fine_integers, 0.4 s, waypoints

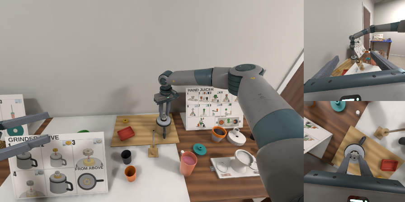R 697 -323 152, 0 0 -100, -11 99 0, 35. L 541 198 401, 24 -97 -9, -97 -25 7, 128. Base. Camera 139 -31 726, 75 -28 -59, -35 -94 0
69738,-32276,15209,1778,-31329,10,3509,54082,19779,40103,14902,-10823,12834,12800,0,0,0

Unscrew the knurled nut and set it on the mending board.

69683,-32198,15264,-13830,-28243,21,3509,54043,19819,40103,14900,-10832,12841,12800,8,17,2
